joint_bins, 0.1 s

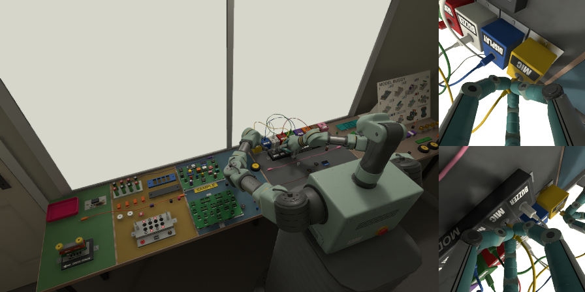R joints 58 39 -75 95 55 -55 49, 636 -139 57, 62 33 -71, 62 36 70, 3, tips 0 -6 142, 11 3 145, -11 3 145. L joints 63 11 -66 60 67 -52 22, 729 -11 78, 57 -44 -70, -56 41 -72, 4, tips 0 6 142, 11 -3 144, -11 -4 144. Torso joints 428. Base. Camera -314 559 1099, 70 -23 -67, -33 -94 -2

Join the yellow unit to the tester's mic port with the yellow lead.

128 128 128 128 128 128 128 0 128 128 128 128 128 128 128 128 128 128 128 128 128 128 128 128 0 128 129 129 128 128 128 128 128 128 128 128 128 128
